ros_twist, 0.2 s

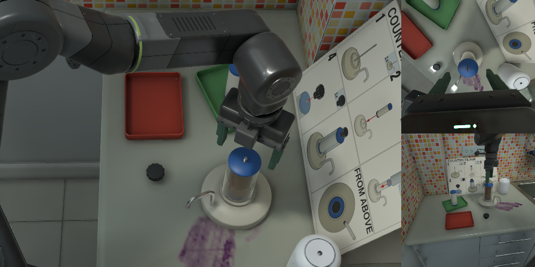R 574 -106 192, -1 0 -100, 54 -84 0, 86. Camera 181 -508 1122, 31 43 -85, 86 -50 6

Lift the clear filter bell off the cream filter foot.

twist: {linear: {x: 0.000, y: 0.001, z: -0.058}, angular: {x: 0.00, y: 0.00, z: 0.00}}
gripper: {position: 0.086}
